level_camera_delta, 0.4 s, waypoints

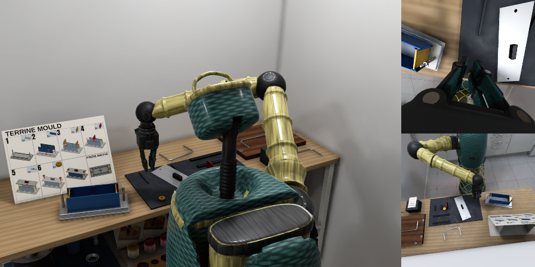R -201 927 1649, -1 100 0, 94 1 34, 14. Base. Camera 1073, 1 43 90, 100 -1 0

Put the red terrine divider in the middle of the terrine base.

R637500557499492499500 B500500500
